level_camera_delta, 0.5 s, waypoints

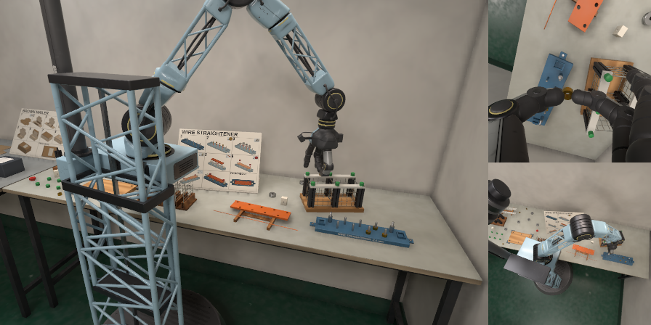R 301 434 1035, 0 100 0, -8 0 100, 10, tips 0 -20 159, 30 94 176, 0 13 161, -30 94 176. Base. Camera 653, 1 36 93, 100 -2 0

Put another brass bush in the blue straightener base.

R604576432500529500490t500506497i500500500m500492495r500501500 B500500500
